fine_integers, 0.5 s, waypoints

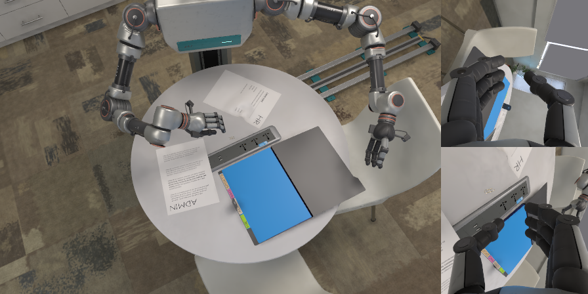R 477 -10 149, -8 74 -67, -7 67 74, 31, tips 0 -25 145, 23 24 147, 0 24 147, -23 24 147. L 685 561 126, 87 -38 -32, 32 -8 94, 29, tips 0 24 145, 23 -23 147, 0 -23 147, -23 -23 147. Base. Camera 1128 -4 1318, -44 0 -90, 11 99 -5
47711,-1039,14887,1491,-28302,-12552,3144,0,-2525,14512,2303,2380,14661,0,2389,14655,-2303,2383,14653,68456,56061,12613,16214,11190,7357,2908,0,2409,14535,2303,-2282,14665,0,-2269,14691,-2303,-2279,14684,0,0,0

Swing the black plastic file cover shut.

48019,-3040,15281,808,-28503,-12586,3265,0,-2625,14512,2303,2351,14655,0,2445,14652,-2303,2354,14646,68598,56054,10224,16221,11194,7358,2922,0,2380,14528,2303,-2292,14659,0,-2278,14686,-2303,-2243,14676,28,-86,14
